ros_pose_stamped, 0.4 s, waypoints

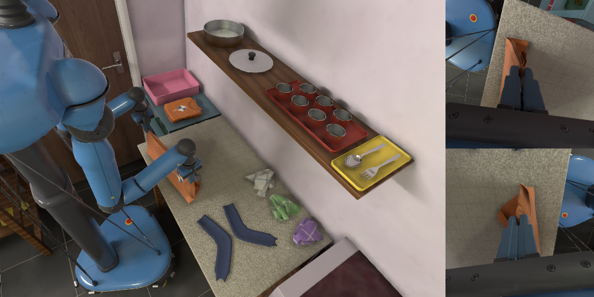R 366 -223 194, 8 1 -100, -99 -6 -8, 4. L 343 170 194, 8 1 -100, 100 6 8, 7. Base. Camera 35 -791 1147, 44 50 -75, 80 -59 7
right_pose: {position: {x: 0.3661, y: -0.2231, z: 0.1944}, orientation: {x: -0.729, y: 0.683, z: -0.026, w: 0.030}}
right_gripper: {position: 0.0036}
left_pose: {position: {x: 0.3432, y: 0.1697, z: 0.1943}, orientation: {x: 0.685, y: 0.728, z: 0.031, w: 0.024}}
left_gripper: {position: 0.0073}
base: {forward: 0.0000, left: 0.0000, turn_left: 0.000}

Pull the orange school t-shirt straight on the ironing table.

right_pose: {position: {x: 0.4094, y: -0.2204, z: 0.2918}, orientation: {x: -0.708, y: 0.663, z: -0.166, w: 0.180}}
right_gripper: {position: 0.0000}
left_pose: {position: {x: 0.3869, y: 0.1728, z: 0.2915}, orientation: {x: 0.664, y: 0.707, z: 0.181, w: 0.165}}
left_gripper: {position: 0.0080}
base: {forward: 0.0001, left: 0.0000, turn_left: 0.000}
